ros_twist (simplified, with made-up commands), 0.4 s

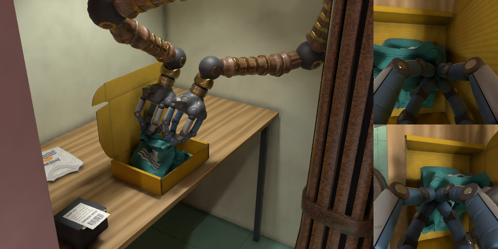R 490 153 148, 20 46 -86, 86 -50 -7, 7, tips 0 -14 175, 12 -1 174, 0 13 174, -12 0 174. L 607 169 147, 8 44 -90, 52 75 41, 7, tips 0 14 175, 14 0 174, 0 -13 174, -14 2 174. Base. Camera -461 1039 829, 64 -64 -43, -71 -70 -1

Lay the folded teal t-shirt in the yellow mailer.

right_twist: {linear: {x: 0.003, y: -0.014, z: -0.008}, angular: {x: 0.04, y: -0.01, z: 0.01}}
right_gripper: {position: 0.000}
right_thumb: {thumb_x: 0.000, thumb_y: 0.000, thumb_z: 0.000}
right_index: {index_x: 0.000, index_y: 0.000, index_z: 0.000}
right_middle: {middle_x: 0.000, middle_y: 0.000, middle_z: 0.000}
right_ring: {ring_x: 0.000, ring_y: 0.000, ring_z: 0.000}
left_twist: {linear: {x: 0.002, y: -0.014, z: -0.007}, angular: {x: 0.06, y: 0.01, z: 0.02}}
left_gripper: {position: 0.000}
left_thumb: {thumb_x: 0.000, thumb_y: 0.000, thumb_z: 0.000}
left_index: {index_x: 0.000, index_y: 0.000, index_z: 0.000}
left_middle: {middle_x: 0.000, middle_y: 0.000, middle_z: 0.000}
left_ring: {ring_x: 0.000, ring_y: 0.000, ring_z: 0.000}
cmd_vel: {linear: {x: 0.000, y: 0.000}, angular: {z: 0.000}}
